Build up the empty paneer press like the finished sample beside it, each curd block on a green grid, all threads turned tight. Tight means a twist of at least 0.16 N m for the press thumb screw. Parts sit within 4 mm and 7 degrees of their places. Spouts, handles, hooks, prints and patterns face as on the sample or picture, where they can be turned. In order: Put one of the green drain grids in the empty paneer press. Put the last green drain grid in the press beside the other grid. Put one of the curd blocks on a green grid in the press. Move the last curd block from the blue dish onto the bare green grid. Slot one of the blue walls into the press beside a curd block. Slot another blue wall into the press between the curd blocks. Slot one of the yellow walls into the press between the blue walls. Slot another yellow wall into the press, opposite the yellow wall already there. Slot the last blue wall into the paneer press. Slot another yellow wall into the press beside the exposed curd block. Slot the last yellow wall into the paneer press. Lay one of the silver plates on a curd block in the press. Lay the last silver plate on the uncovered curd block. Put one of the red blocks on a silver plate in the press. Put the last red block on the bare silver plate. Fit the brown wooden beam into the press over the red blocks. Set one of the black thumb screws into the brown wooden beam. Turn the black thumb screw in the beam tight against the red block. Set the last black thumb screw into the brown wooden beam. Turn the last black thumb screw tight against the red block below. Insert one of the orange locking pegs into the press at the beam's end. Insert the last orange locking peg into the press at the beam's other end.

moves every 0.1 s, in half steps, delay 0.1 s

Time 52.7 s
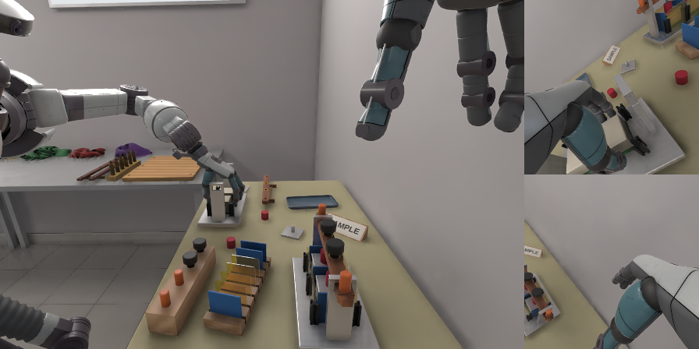C519 R539508314501600500593499536119t521486652i530630654m506630655e415477253 L464598479500600500400501505074t521489654i534395655m509394655e361518564

L500400496t500511499i500489499m500489499e493446501
L500390491t500511500i500489500m500489500e497440496
L503390474t500510500i500492500m500491500e511444492
L507400454500502500500i500495500e530446483
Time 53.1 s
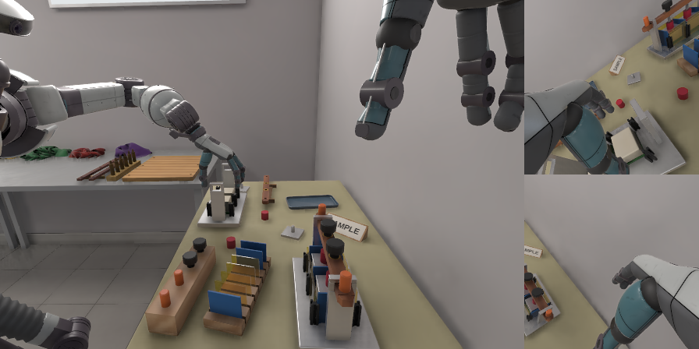C519 R539508314501600500593499536119t521486652i530630654m506630655e415477253 L464578477501600500400501505103t521503653i534380655m509380655e360507564

L511430423499504502500
L516456401499506502500m500499500
L515490387499508502500e594480454
L517506383497508501500e598490447
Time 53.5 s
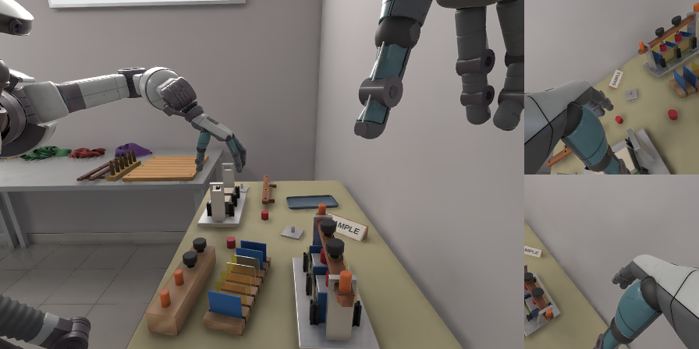C519 R539508314501600500593499536119t521486652i530630654m506630655e415477253 L466565461500600499400500508111t521508653i534377655m509377654e375500557

L516516385497506501500e599496441
L515518387498506499500e598506440
L515518387498506499500e594506433
L515520387497506501500e592506430
